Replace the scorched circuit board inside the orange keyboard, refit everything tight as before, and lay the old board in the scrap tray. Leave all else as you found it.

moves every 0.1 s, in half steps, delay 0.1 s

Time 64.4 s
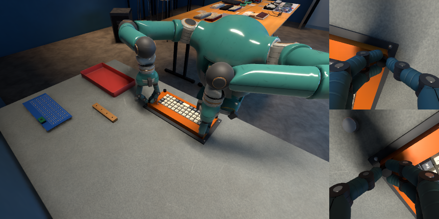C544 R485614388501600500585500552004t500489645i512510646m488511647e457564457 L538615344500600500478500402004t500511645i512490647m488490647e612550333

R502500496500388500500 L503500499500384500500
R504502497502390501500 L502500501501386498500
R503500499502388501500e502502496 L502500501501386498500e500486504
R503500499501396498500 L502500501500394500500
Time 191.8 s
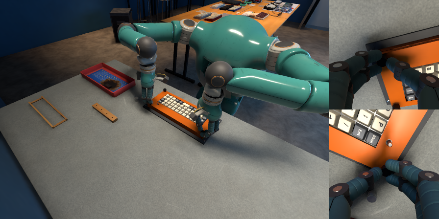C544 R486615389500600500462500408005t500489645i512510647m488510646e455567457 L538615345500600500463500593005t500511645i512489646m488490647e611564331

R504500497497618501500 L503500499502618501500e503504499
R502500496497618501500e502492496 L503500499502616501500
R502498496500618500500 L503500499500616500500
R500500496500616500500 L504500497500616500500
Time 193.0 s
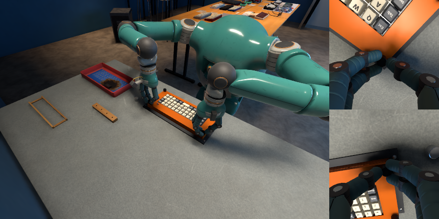C544 R487615388500600500430500572004t500489645i512510647m488510646e456565456 L540616344500600500600500498005t500511645i512489646m488490647e612566330

R501498498500494500500t500503499i500498499m500498499 L500498500500496500500t500497499i500502499m500502499
R500498500500482500500t500499500i500501500m500501500 L500498500500484500500t500501500i500499500m500499500
R500496500500444500500t500498500i500502500m500502500e501496498 L499496502500444500500t500502500i500498500m500498500
R500496500502406501500t500496500i500503500m500503500 L501496503498406499500t500503500i500497500m500497500e502488501
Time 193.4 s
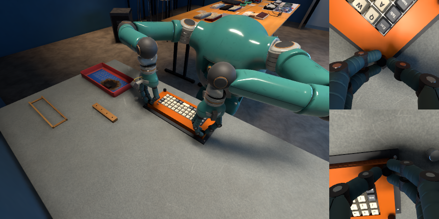C544 R487614388500600500417500556008t500487646i512513647m488512647e456565456 L539615345500600500598500518008t500513646i512487647m488488647e612566330

R501498503502388501500t500496500i500503500m500504500 L499498502498388499500t500503500i500496500
R501500503501384498500 L497498501500384500500m500498500
R501502503503384499500 L498502504502384501500t500502500i500499500m500498500
R499500502501382498500 L496500503500382500500
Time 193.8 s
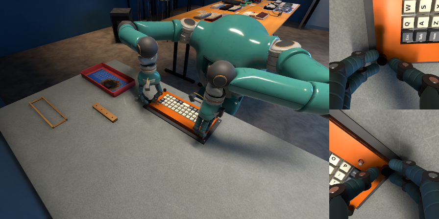C544 R487614388500600500403500474015t500484646i512515647m488515647e456566456 L539615345500600500550500586014t500516646i512484647m488485647e611565331

R500500504501382498500i500501499 L497500501500384500500t500501500e497492501
R498500504500384500500e498502504 L496500500500384500500
R497500501502384501500 L498500499500384500500
R497498501502384501500 L498498499500384500500
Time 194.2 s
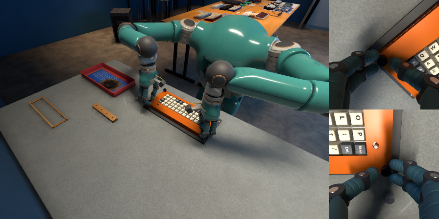C544 R486614389500600500459500409016t500484646i512516646m488516647e455567457 L538615345500600500465500594015t500517646i512484647m488484647e611563331

R497500501503382499500 L496500498501384498500
R497500501501382498500e499502502 L496500498501384498500e496490503
R498502499501384498500 L499500497500384500500
R498500499500384500500t500499500 L500500496500384500500
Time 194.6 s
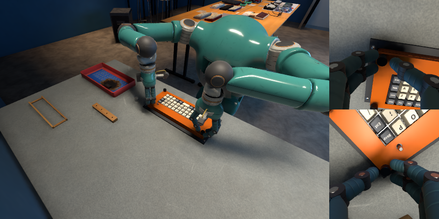C544 R486614389500600500545500411016t500484646i512516646m488516647e455568457 L538615345500600500405500533015t500517646i512484647m488484647e611561331

R496500498500384500500 L500500496500384500500
R497500496502384501500e500498500 L499500497498382499500
R499500497502384501500 L501500498498384499500
R501500498503384499500 L501500498500384500500e504490502
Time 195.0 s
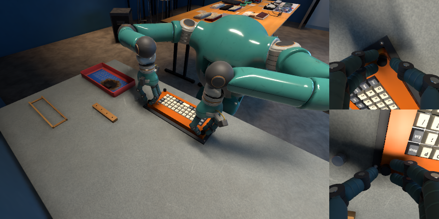C544 R485614389500600500598500478017t500483646i512516646m488516647e455568456 L538615344500600500414500448015t500517646i512484647m488484647e611560331

R499502497503382499500 L504500497500384500500
R500500496500384500500 L504500497500384500500
R502498496500384500500 L503500499500384500500
R503500499503384499500 L502500501500384500500e504486502
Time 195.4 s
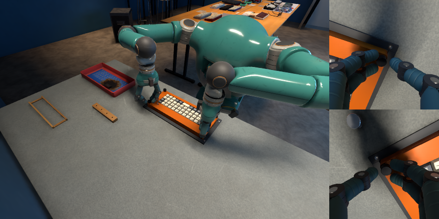C544 R485614388500600500579500562017t500483646i512516646m488516647e456570455 L539615343500600500486500401015t500517646i512484647m488484647e612559331

R503500499503384499500 L504500502500384500500
R503500499500382500500 L504500502500384500500
R503504499500384500500e499498502 L504502502501384498500
R503504499500392500500 L502504501500392500500
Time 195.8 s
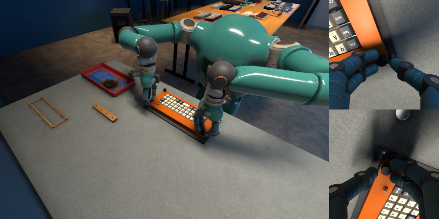C544 R486614388500600500502500600017t500483646i512516646m488516647e456571455 L539615344500600500567500426015t500517646i512484647m488484647e612557332

R501502498500432500500 L502504501500432500500
R500500500
R500500500500496500500 L500500500500496500500
hold
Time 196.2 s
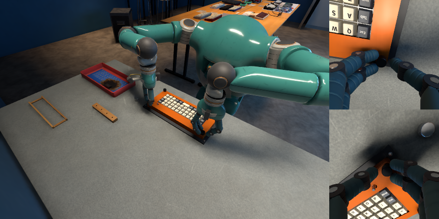C544 R486615388500600500472500596017t500483646i512516646m488516647e456571455 L540616344500600500586500449015t500517646i512484647m488484647e612557332

R500500500
Rt500505500i500496500m500496500 Lt500496500i500504500m500506499
Rm500495500 Lt500495500i500505500
Rt500505500i500495500m500495500 Lt500495500i500505500m500506500
Rt500505500i500499500m500497500 Lt500495500i500505500m500500499
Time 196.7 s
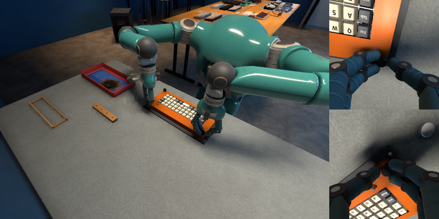C544 R486615388500600500472500596009t500487646i512514647m488513647e456571455 L539615344500600500586500449008t500513646i512488647m488487647e612557332

Rt500505500i500501500m500500499 L501500498t500498499i500501499m500502499
Rt500503499i500497499m500497499 Lt500494497i500504498m500506497
Rt500506496i500493497m500493497 Lt500493496i500506497m500508497
Rt500509495i500490496m500489496
R500500500500508500500 L500498500500508500500
R498500499500546500500t500510496m500492497 L498498499502546501500t500494498
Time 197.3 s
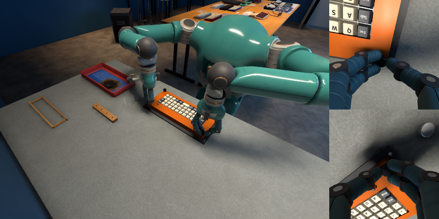C544 R486615388500600500473500596005t500489645i512512646m488511646e456571455 L539616344500600500586500449006t500511645i512488646m488488646e612557332

R498498499500586500500i500493498 L499500497502586501500e500502500
R497498501500604500500 L498500499500604500500
R497498501497608501500t500509496e498496504 L498498499500608500500
R497500501497608501500 L498498499500608500500
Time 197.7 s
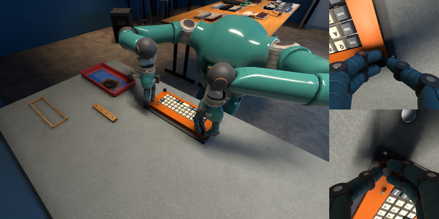C544 R486615388500600500526500597005t500489645i512512646m488510646e456571455 L539616344500600500548500412006t500511645i512488646m488488646e612557331

R499500502500610500500 L497500501499610502500t500493497i500506498
R498500504500610500500e499490506 L497500501499610502500i500505498m500506498e499502502
R501500503499608502500 L497498501500608500500i500505498
R501500503497608501500 L497500501500608500500
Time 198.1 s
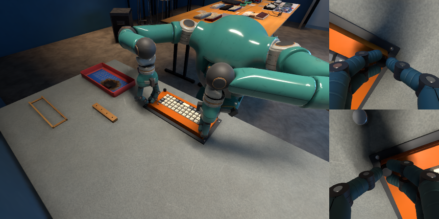C544 R485615388500600500593500537005t500489645i512512646m488510646e456569456 L538616344500600500458500409005t500511645i512489646m488488647e611559331

R501500503498610499500 L498500504500610500500
R501500503498610499500 L498500504500610500500i500506498m500507498
R503500504500610500500e499492502 L501500503500610500500i500505498
R504500502500608500500 L501498503500608500500t500492496i500506498e503500499
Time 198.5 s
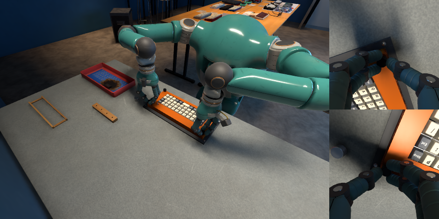C544 R485615389500600500590500456005t500489645i512511646m488510646e455569457 L538616344500600500405500470005t500511645i512489646m488489647e610562331

R504498502499608502500 L501498503500608500500t500490496m500508497
R504498502497608501500 L501500503500608500500i500506498
R504500500497608501500 L503500504502608501500i500507498
R504500500498610499500e501494498 L504500502502608501500t500493497i500504498m500506498
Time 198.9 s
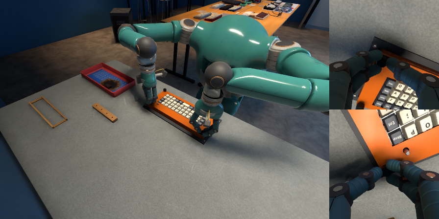C544 R486615389500600500529500404005t500489645i512511646m488510646e455569457 L538616345500600500413500549005t500511645i512489646m488489647e610563331

R505500498500608500500 L504500502500608500500t500492497i500506498e500500500
R504498497500608500500 L504500502500608500500t500491496m500507497
R504500497497610501500 L504500500500608500500t500489495i500507497m500508496
R504500497497608501500 L504500500500608500500
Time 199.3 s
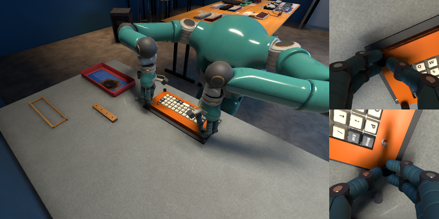C544 R486615389500600500449500414005t500489645i512511646m488510646e455567457 L538616345500600500477500597005t500511645i512489646m488489647e611564331

R502498496500608500500e501492498 L504500500500610500500m500508497e507500499
R502500496500610500500 L504498497502610501500
R502500496499610502500 L504498497502608501500
R500500496497608501500 L504500497500608500500
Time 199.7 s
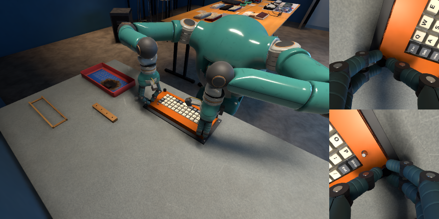C544 R487615389500600500402500480005t500489645i512511646m488510646e456566456 L539616345500600500556500583004t500511645i512489646m488489646e611565331

R500500496497608501500e502494496 L502500496499608502500
R500498496499610502500 L502498496500610500500e500500500
R497498496500602500500 L500498496500600500500
R499500497498564499500 L499500497500562500500
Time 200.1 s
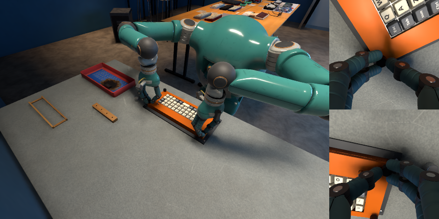C544 R487615388500600500418500558005t500489645i512511646m488510646e456565456 L540616345500600500599500516004t500511645i512489646m488489647e612566330

L501500498500522500500t500492497i500506498m500507498
Lt500493497m500506498
Rt500510496i500492497m500493498 Li500505498
Rt500508497i500494498m500495499 Lt500495498i500504499m500504498
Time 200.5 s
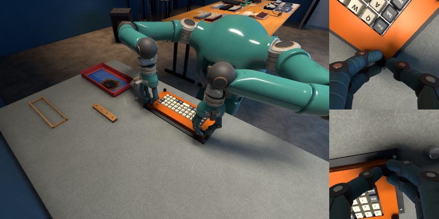C544 R487615388500600500430500572005t500489645i512511646m488510646e456565456 L540616344500600500600500497005t500511645i512489646m488489647e612566330

R500498500500496500500t500503499i500498499m500498499 L500498500500494500500t500498499i500502499m500502499
R500498500500484500500t500499500i500501500m500501500 L500498500500482500500t500501500i500499500m500499500
R500496500502446501500t500498500i500502500m500502500 L500496500500446500500t500502500i500498500m500498500
R502496501502408501500t500497500i500503500m500503500e500498500 L499496502500410500500t500503500i500497500m500497500
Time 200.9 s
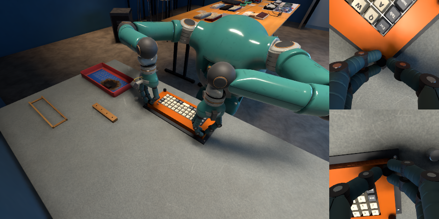C544 R487614388500600500417500556008t500488646i512513647m488512647e456566456 L540615345500600500598500517008t500513645i512487647m488487647e612566330

R501498503501394498500t500497500i500503500m500503500 L499498502500392500500t500503500i500497500m500497500
R499500502501390498500m500502499 L499500502500388500500i500497500e504490500
R499500502500388500500i500500499m500502499 L499500502500388500500
R500500504502388501500 L499500502500388500500t500501500i500499500
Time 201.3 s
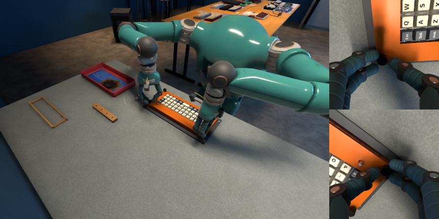C544 R487614388500600500403500477013t500485646i512516647m488515646e455566456 L539615345500600500553500585014t500515645i512484647m488484647e612564331

R498500504503388499500e500502500 L498500504500388500500t500501500
R499500502503388499500t500499499 L496500503500388500500t500501500
R497500501500388500500t500498500i500501501 L497500501501388498500t500501500m500500499
R497502501500388500500m500500501 L498500499501388498500
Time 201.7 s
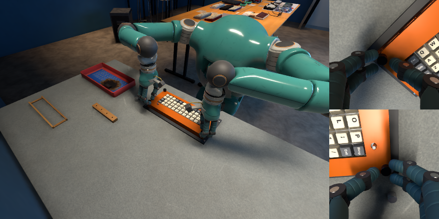C544 R486614389500600500452500412014t500484645i512515646m488516646e455568456 L539615345500600500472500596015t500516645i512484647m488484647e611563331

R497500501501388498500e499500502 L496500498498388499500e496490503
R497500501503390499500 L496500498498388499500
R496500500502388501500 L499500497500386500500
R498500499500388500500 L499500497500388500500
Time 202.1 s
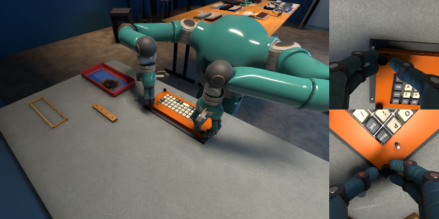C544 R486614389500600500534500406016t500483646i512516647m488516647e455568457 L538615345500600500409500542015t500517645i512484647m488484646e611562331

R499500497501388498500 L499500497500388500500e502490501
R499500497503388499500 L499500497500388500500
R499500497502388501500 L502500496500388500500
R499500497500388500500e500500500 L501500498500388500500
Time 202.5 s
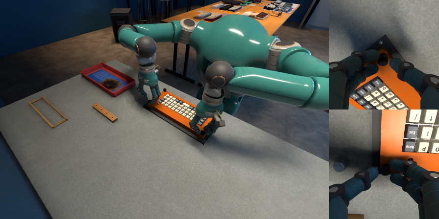C544 R485614389500600500593500464016t500483646i512516647m488516647e455570456 L538615344500600500409500459015t500517645i512484647m488484646e611560331

R499500497501388498500 L501500498500388500500
R499500497501390498500 L501500498501388498500
R501500498500390500500 L503500499501388498500e504488502
R501500498502388501500e501498498 L503500499498388499500
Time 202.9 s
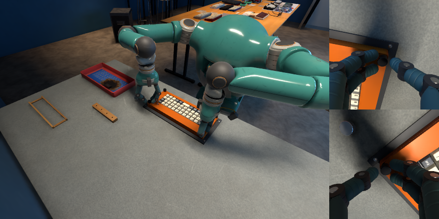C544 R485614388500600500589500546016t500483646i512516647m488516647e455571456 L539615344500600501471501404015t500517645i512484647m488484646e612559331

R501500498502388501500 L503498499498388499500
R502500496500388500500 L503498499500388500500
R503504499501388498500 L504504500500388500500
R503502499501396498500 L502504501500396500500
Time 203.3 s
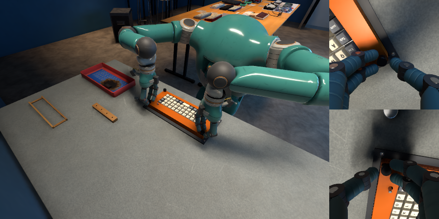C544 R486614388500600500535500594016t500483646i512516647m488516647e456571455 L539615344500600500543500410015t500517645i512484647m488484646e612557332

R503502499500434500500 L502504501500434500500
L500500500500478500500
L500500500500496500500
hold
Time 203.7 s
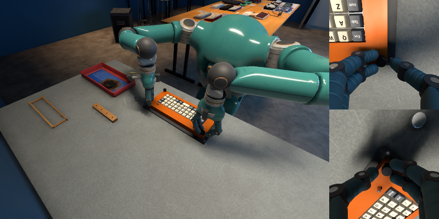C544 R486615388500600500496500600016t500483646i512516647m488516647e456572455 L539615344500600500575500434016t500517645i512484647m488484646e612556332

hold
Rt500504500i500495500m500495500 Lt500496500i500504500m500503500
Rt500505500m500494500 Lt500495500i500505500m500504500
Rt500505500i500495500 Lt500495500i500505500m500504500
Rt500505500i500500499m500499500 Lt500495500i500506500m500499500
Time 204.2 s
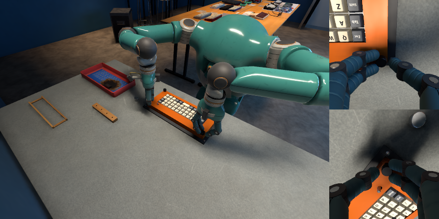C544 R486615388500600500496500600010t500487646i512513647m488513647e456572455 L539616344500600500575500433010t500513645i512487647m488486647e612556332

Rt500501500i500498499m500498499 Lt500495500i500506500
Rt500504498i500495498m500495498 Lt500498499i500502499m500503499
Rt500508496i500491497m500491496 Lt500495497i500504497m500507498
Rt500510495i500489496m500489496 Lt500493496i500506496m500509497
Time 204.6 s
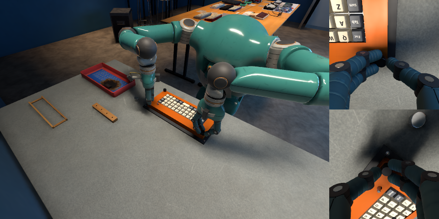C544 R486615388500600500496500600007t500489645i512513647m488511647e456572455 L539616344500600500575500433007t500511646i512489647m488486646e612556332

R500500500500506500500m500491496 L500500500500508500500i500506497m500507498
R498500499500546500500m500492497e499492502 L498498499500548500500m500507498
R497500501500588500500 L498498499500588500500
R497498501499608502500 L496500498502608501500
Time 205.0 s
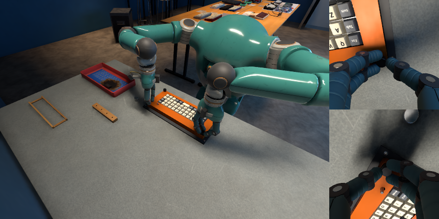C544 R486615388500600500530500595005t500489645i512511646m488509646e456571455 L539616344500600500547500412005t500511645i512490646m488487646e612558331

R497498501499610502500i500492497 L496500498500612500500e496504500
R499500502497610501500 L497498501500612500500t500492497
R499500502497610501500t500507497i500494498m500496499 L497500501500610500500t500491496i500506498m500508497
R498498504500612500500e498494504 L496500503500612500500t500490496i500507498
